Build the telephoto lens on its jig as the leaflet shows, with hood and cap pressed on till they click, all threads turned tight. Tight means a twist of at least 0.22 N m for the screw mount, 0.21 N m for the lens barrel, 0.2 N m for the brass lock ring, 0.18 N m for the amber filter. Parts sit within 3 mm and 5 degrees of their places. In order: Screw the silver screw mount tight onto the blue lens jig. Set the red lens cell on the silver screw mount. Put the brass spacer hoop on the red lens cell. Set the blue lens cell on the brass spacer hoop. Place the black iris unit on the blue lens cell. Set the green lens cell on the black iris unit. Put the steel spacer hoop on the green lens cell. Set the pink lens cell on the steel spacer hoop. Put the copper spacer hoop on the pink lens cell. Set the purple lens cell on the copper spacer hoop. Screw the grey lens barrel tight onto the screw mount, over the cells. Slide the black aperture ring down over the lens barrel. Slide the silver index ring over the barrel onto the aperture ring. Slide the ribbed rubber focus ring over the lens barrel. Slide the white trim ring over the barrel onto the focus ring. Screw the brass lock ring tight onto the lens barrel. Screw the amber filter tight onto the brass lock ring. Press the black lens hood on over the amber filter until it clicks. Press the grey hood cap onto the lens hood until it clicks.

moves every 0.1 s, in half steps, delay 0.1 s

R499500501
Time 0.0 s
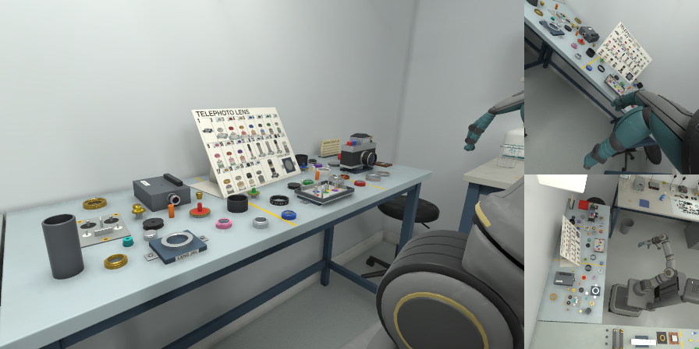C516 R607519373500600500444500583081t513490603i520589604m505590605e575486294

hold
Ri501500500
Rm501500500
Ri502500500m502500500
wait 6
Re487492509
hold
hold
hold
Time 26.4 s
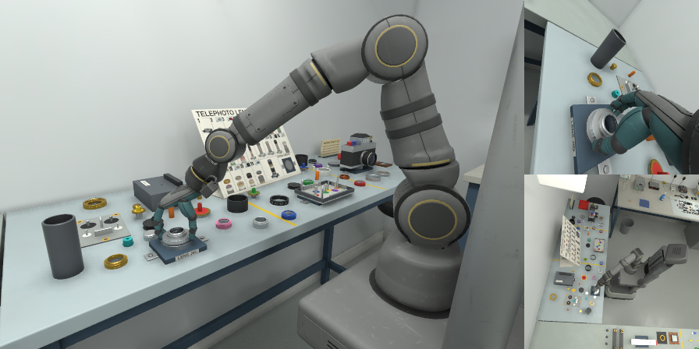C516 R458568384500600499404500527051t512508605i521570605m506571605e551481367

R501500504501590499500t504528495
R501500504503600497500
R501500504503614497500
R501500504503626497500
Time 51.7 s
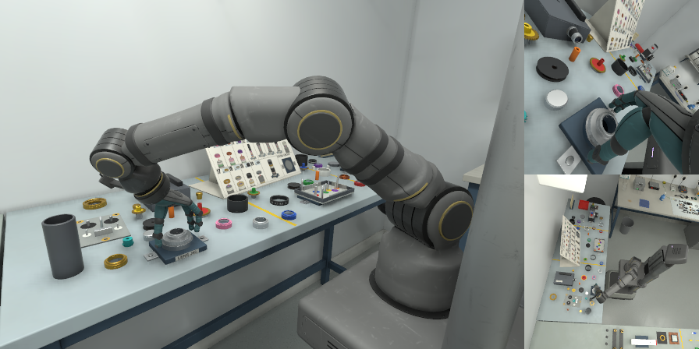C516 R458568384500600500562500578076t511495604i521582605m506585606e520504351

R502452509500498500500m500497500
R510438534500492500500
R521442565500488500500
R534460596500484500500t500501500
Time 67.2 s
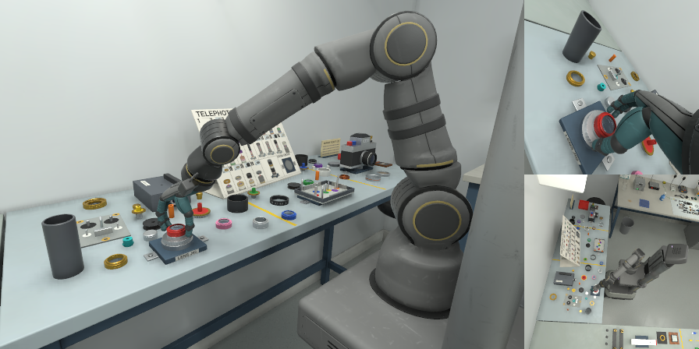C516 R459565384500600500413500550053t513507605i520572606m506572605e552481367

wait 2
R501488501
R500466500
R485454492
R459456478
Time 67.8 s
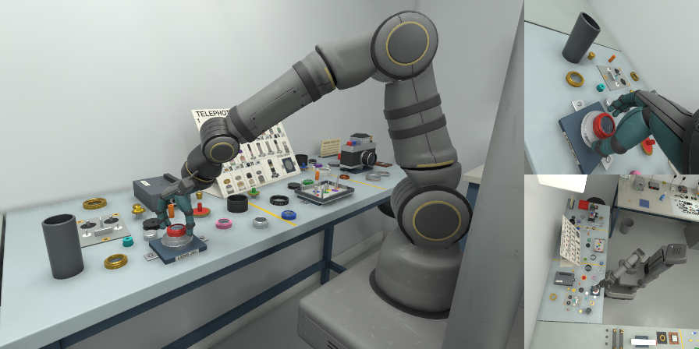C516 R458562384500600500413500550055t513506605i520573606m506573605e553480367

R431480463
R408506449
R401526444
R406536447
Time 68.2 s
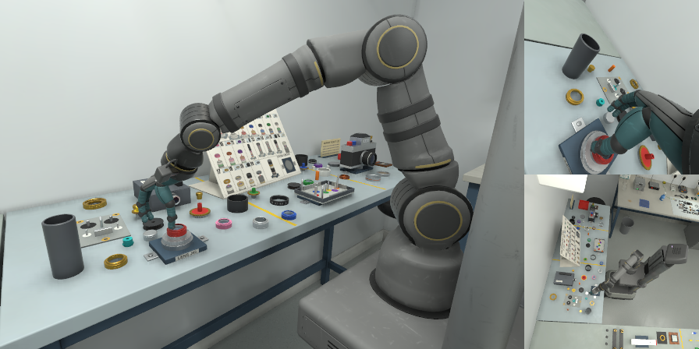C516 R447559378500600500413500550055t513506605i520573606m506573605e542485367

R428532460
R459520475
hold
hold
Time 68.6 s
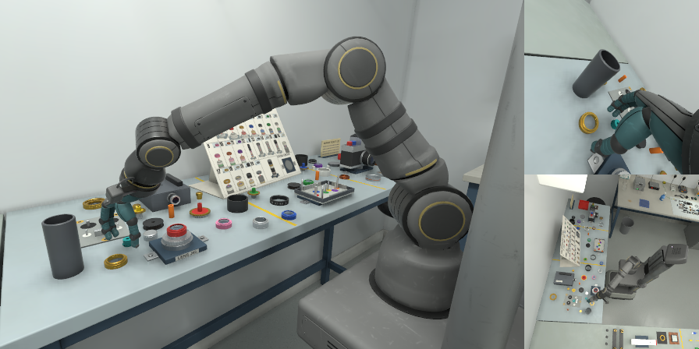C516 R436564371501600500413500550055t513506605i520573606m506573605e534490366

hold
hold
R492520497
R485538492
R485550492
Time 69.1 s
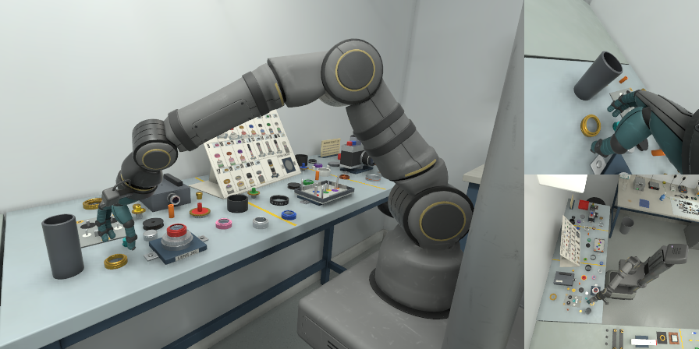C516 R435565371500600500413500550055t513506605i520573606m506573605e533490366

R492544497
R499534499
R503522500
R501512501
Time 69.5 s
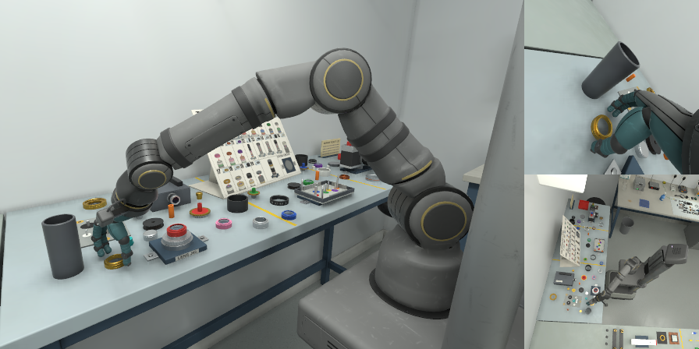C516 R433573370500600500413500550055t513506605i520573606m506573605e529494365

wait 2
Rt500503500i500498500m499497501
Rt500505500i500496500m500495500
hold
Rt500505500i500496500m500495500
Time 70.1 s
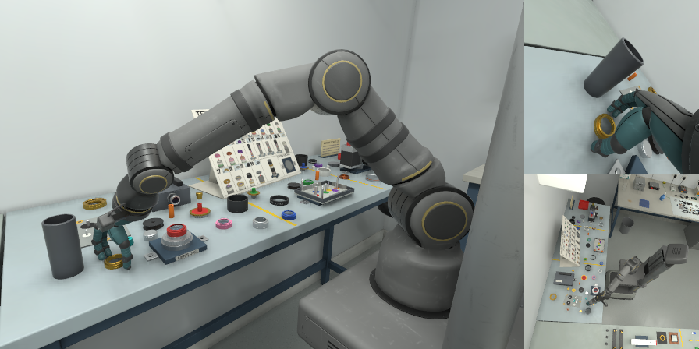C516 R433574369500600500413500550052t513507605i520571606m506572605e529494365

Ri500495500m500495500
Rm500495500
Rt500504500i500495500m500495500
Rt500504500i500495500m500495500
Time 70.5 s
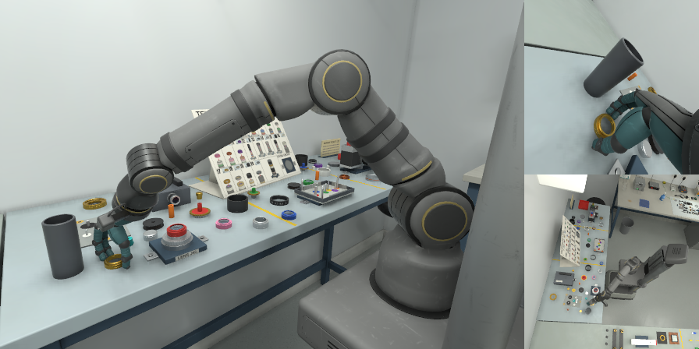C516 R433574369500600500413500550045t513509605i520568606m506565605e529494365

Rt500505500i500495500m500495500
Ri500494500m500495500
Rt500505500i500494500m500495500
Rt500501500i500494500m500501500
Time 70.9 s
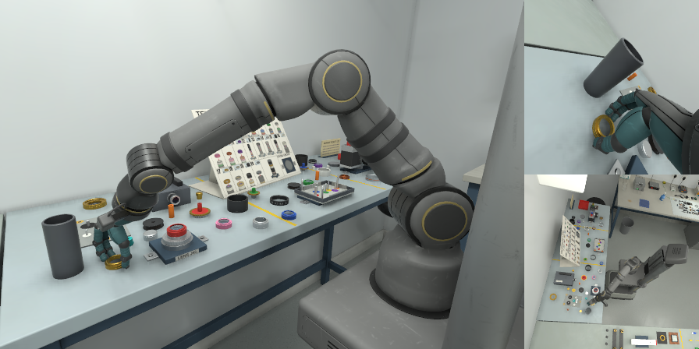C516 R433574369500600500413500550039t513511605i520564606m506560605e529494365

Ri499493500
Ri499493500
Ri499492500
Rt500505500i499496499m500498500
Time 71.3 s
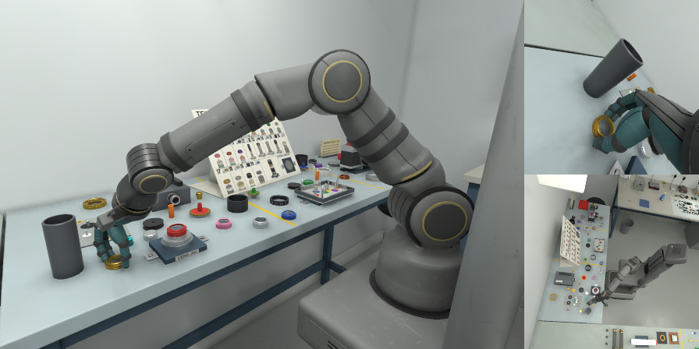C516 R433574370499600500413499550037t513511605i520560606m506561605e529494365

Rt501511499i499494498m500495499
Rt501516497i499492497m499493498
R504502502i499491497
R501484501t501516497i499490498m500493498
R503464503m500493498
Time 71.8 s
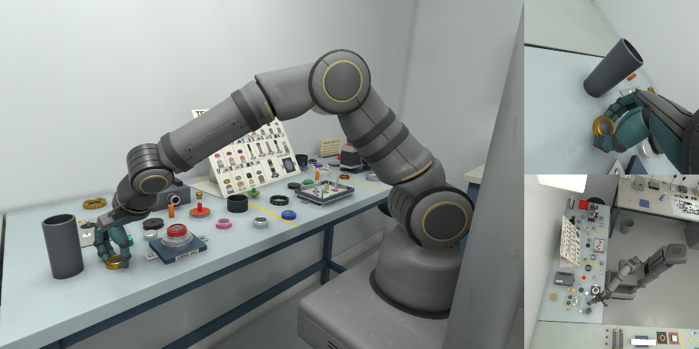C516 R433574370499600500413500550034t513513604i520559606m505559605e529494365

R511438509500492500500
R526426517500482500500
R551428529500474500500
R574438543500468500500
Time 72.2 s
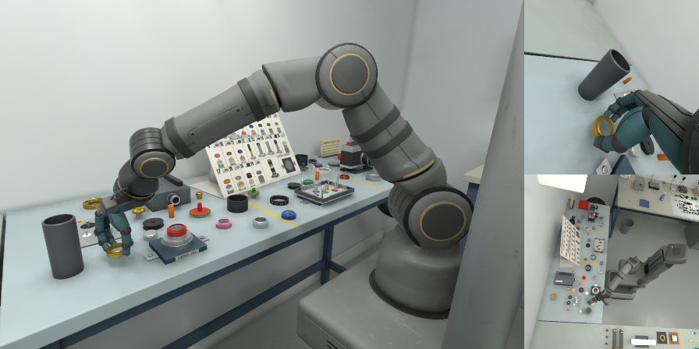C516 R435564371500600500411500545033t512513604i521558606m505559605e535489368

R591456555500466500500
R596470558500466500500
R592482554500470500500
R581490548499474499500
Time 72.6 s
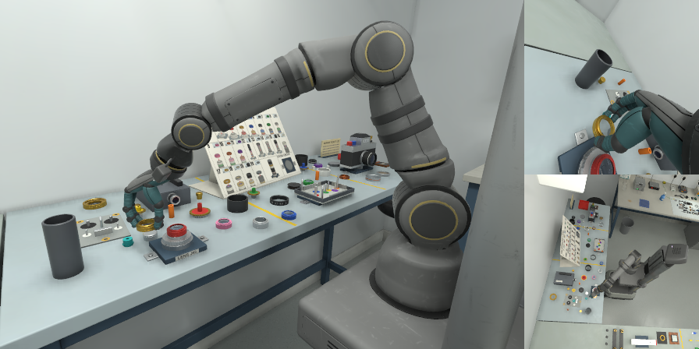C516 R448558378499600500404499529033t512513604i521558606m505559605e547483371

R554496532499482499500
R527500518
hold
hold
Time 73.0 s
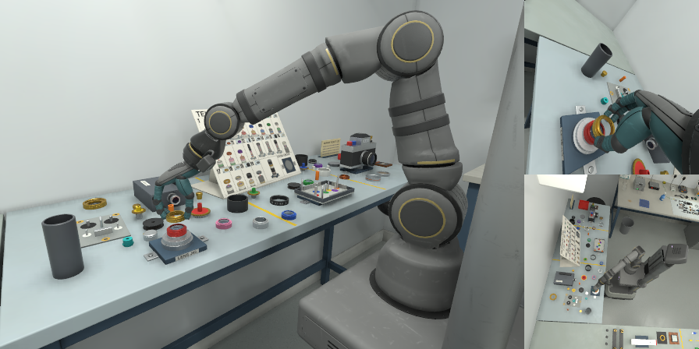C516 R458557384500600500402500517033t512513604i521558606m505559605e556480371

hold
hold
R497510503501500501500
R496520501
R496524501
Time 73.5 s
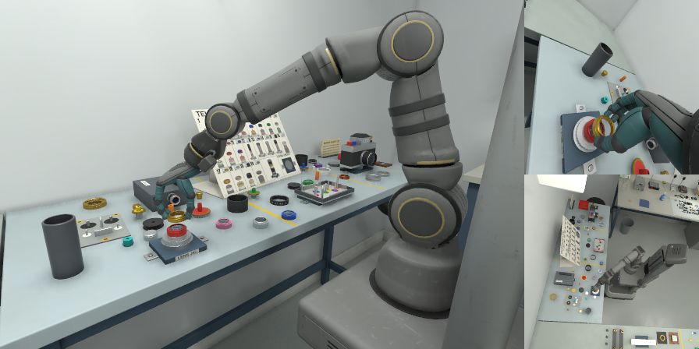C516 R458557384500600500401500517033t512513604i521558606m505559605e556480371

R499522501
R500520503
R500518503
R501512501
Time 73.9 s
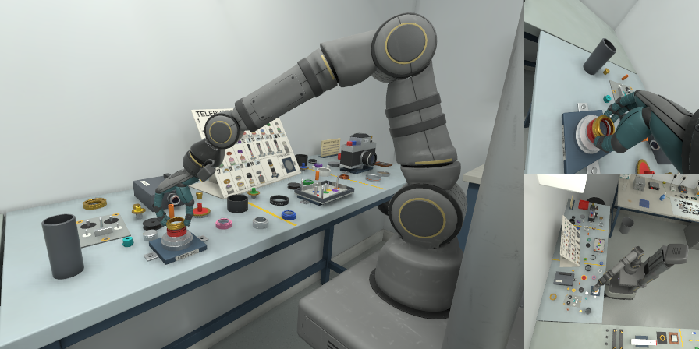C516 R458561384499600500401499517033t512513604i521558606m505559605e554480372

hold
R501502501
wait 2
Rt501508499i499495499m500497499
Rt501500500i500499500m500499500
Rt500499500i500501500m500501500
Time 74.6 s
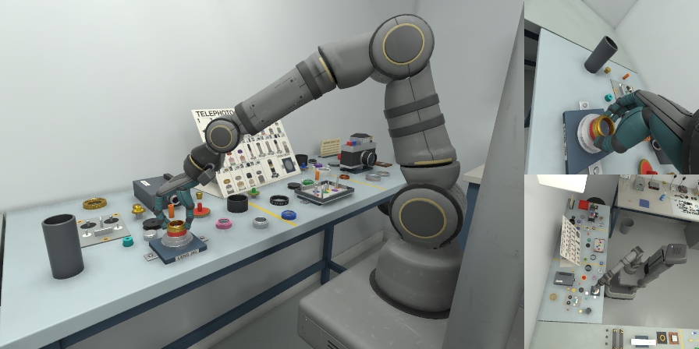C516 R458562384499600500401499517034t512512604i521558606m505559605e554481372

Rt500499500i500502500m500502500
Rt500499500i500503500m500503500
Rt500498500i500503500m500503500
Rt500493500i500511499m500509500
Rt500492500i499513499m500511500
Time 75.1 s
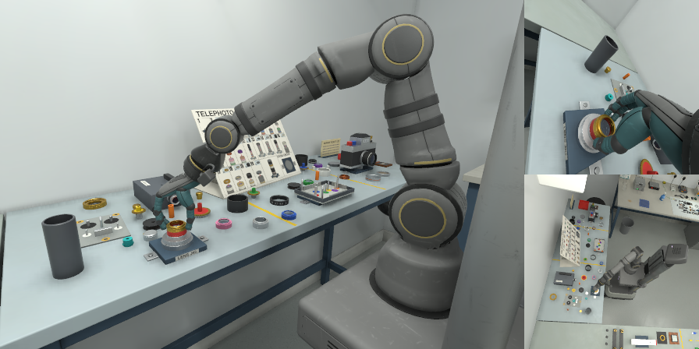C516 R458563384499600500401499517039t512510604i521561606m505562605e554481372

Rt500495500i499510499
Rt501500500
Rt500502500i500501500
hold
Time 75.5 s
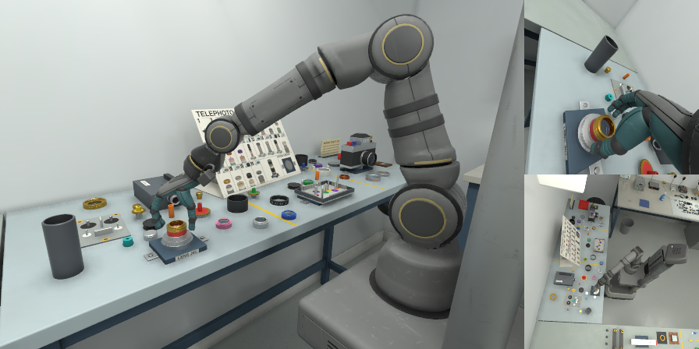C516 R458563384499600500401499517056t513505604i520573605m505573605e554481372

R501488501
R501468501
R508452512499494501500
R523444531500486500500
R540458556500478500500
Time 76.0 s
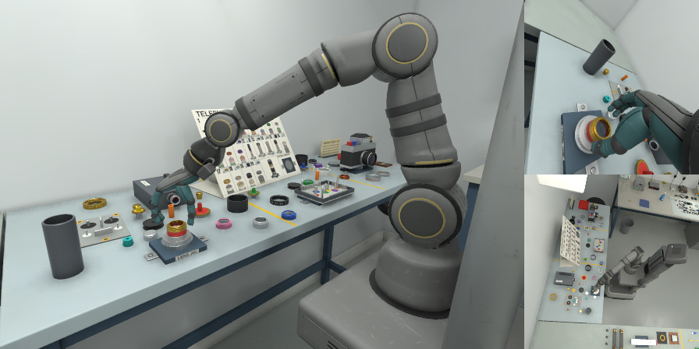C516 R458558385499600500401499516055t512506604i520573605m505573605e557480371

R557478578500472500500
R571500590500470500500
R580512594500468500500
R585516593500468500500
